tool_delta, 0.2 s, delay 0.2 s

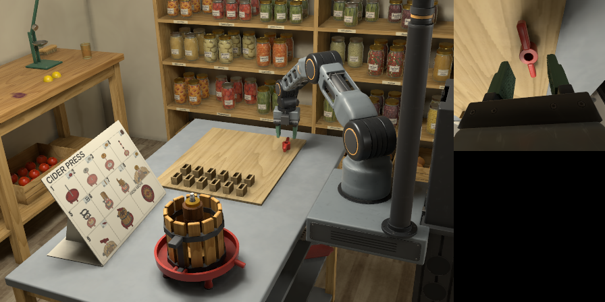R 188 896 1954, 0 100 0, 97 1 -25, 51. Base. Camera 971, -2 44 90, 100 5 0

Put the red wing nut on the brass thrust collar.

R501498515500500499500 B500500500
